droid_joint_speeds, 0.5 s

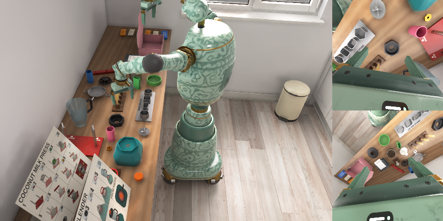R joints 139 8 -98 78 -90 121 -152, 411 1 491, 0 0 -100, 0 100 0, 110. L joints 12 118 -29 125 121 -66 11, 309 456 204, 0 0 -100, 51 86 0, 103. Torso joints 350. Base. Camera -495 1496 1285, 34 -67 -66, -88 -48 4

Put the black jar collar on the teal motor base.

[0.00, 0.00, 0.00, 0.00, 0.00, 0.00, 0.00, 0.00, -1.26, -0.55, 1.10, -0.40, -0.45, -0.14, 0.49, 0.06, 0.000, 0.000, 0.000, 0.000]
